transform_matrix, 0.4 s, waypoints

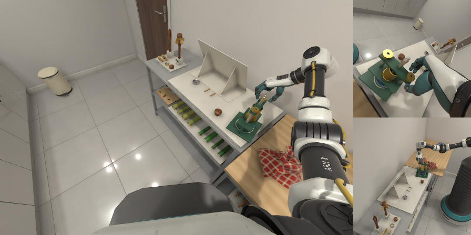R 516 -499 220, 0 0 -100, 57 82 0, 42, tips 15 18 124, 23 75 125, 6 76 125, -10 40 66, -21 39 60. Base. Camera 71 -14 705, 60 -6 -80, -10 -99 0
matrix: -0.822 0.569 0.002 0.516 0.569 0.822 0.000 -0.499 -0.002 0.001 -1.000 0.220; gripper: 0.042; thumb: 0.015 0.018 0.124; index: 0.023 0.075 0.125; middle: 0.006 0.076 0.125; ring: -0.010 0.040 0.066; little: -0.021 0.039 0.060
base: 0.000 0.000 0.000

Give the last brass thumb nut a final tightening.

gripper: 0.019; thumb: 0.015 0.030 0.124; index: 0.023 0.063 0.125; middle: 0.006 0.065 0.125; ring: -0.010 0.040 0.067
